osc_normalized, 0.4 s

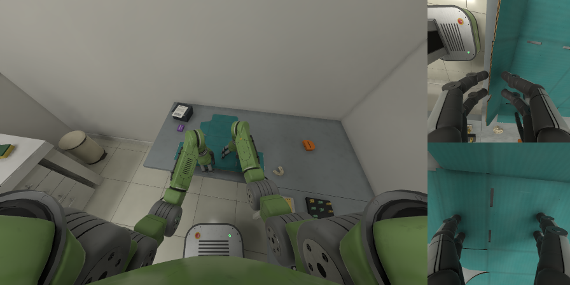R 548 -129 16, 0 0 -100, 4 100 0, 126, tips 19 -74 147, 18 74 147, -18 74 146, -18 -74 147. L 457 20 66, -1 -24 -97, 100 -4 0, 21, tips 18 11 146, 18 -26 146, -18 -29 147, -18 13 147. Base. Head 0 55. Camera 105 0 794, 57 0 -82, 0 -100 0

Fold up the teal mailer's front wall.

[-0.097, -0.278, 0.207, -0.093, -0.003, 0.000, -1.00, -0.001, -0.002, -0.008, 0.000, 0.016, -0.011, 0.000, 0.009, -0.001, 0.000, -0.009, -0.002, 0.000, 0.000, 0.000, 0.000, 0.000, 0.000, 0.77, 0.000, -0.029, 0.000, 0.000, 0.000, 0.000, 0.000, 0.000, 0.000, 0.000, -0.035, 0.001, 0.000, 0.000, 0.000, 0.000, 0.000]
